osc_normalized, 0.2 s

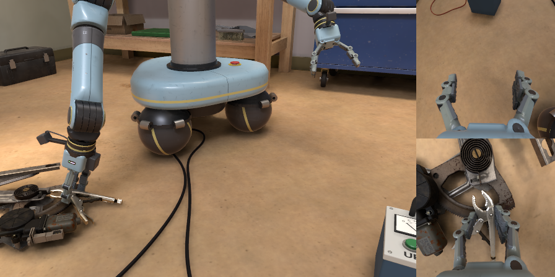R 249 -513 34, -24 -27 -93, -77 63 2, 39. L 397 274 275, 61 -27 -75, -60 -77 -21, 104. Camera 1051 -584 502, -78 47 -41, 53 85 -2

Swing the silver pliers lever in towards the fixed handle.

[0.003, 0.003, 0.002, 0.005, -0.001, 0.002, 0.45, 0.000, 0.000, 0.002, 0.000, 0.000, 0.000, -1.00]
